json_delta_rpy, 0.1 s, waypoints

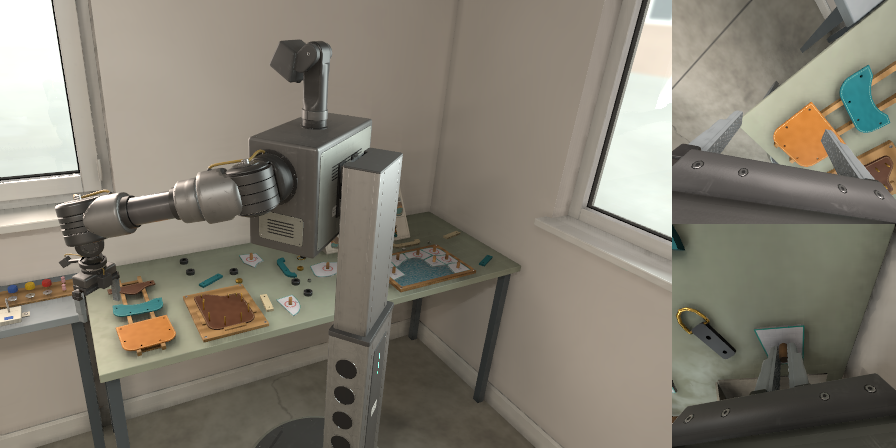R 376 -596 25, -8 -15 -99, 88 -47 0, 12. L 577 259 132, 0 0 -100, 0 -100 0, 110. Base. Camera -482 1143 970, 34 -85 -41, -92 -39 5

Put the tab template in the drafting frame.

{"right": {"position": {"x": -7.6, "y": 8.1, "z": 40.6}, "rotation": {"roll": -0.1, "pitch": -0.1, "yaw": -0.6}, "grip": 0.00}, "left": {"position": {"x": 0.0, "y": -0.3, "z": 0.3}}, "base": {"forward": 0.0, "left": -0.1, "turn_left": 0.0}}
